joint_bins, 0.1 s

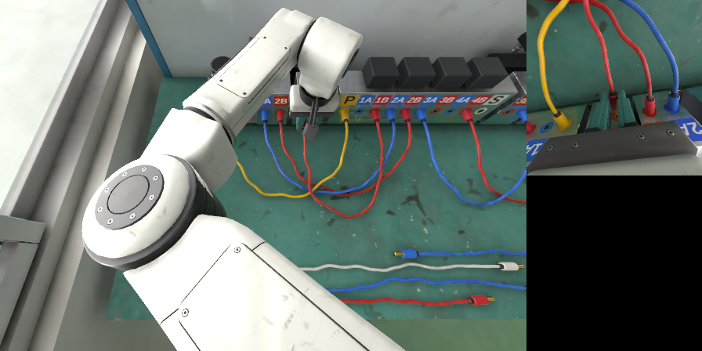R joints -59 73 94 90 -69 -80 -32, 838 91 81, 14 0 -99, 0 100 0, 15. Torso joints 587. Base. Head 0 67. Camera 500 195 543, 39 0 -92, 0 -100 0

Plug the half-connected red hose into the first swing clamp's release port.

130 128 127 125 128 128 129 1 128 128 128 128 128 128
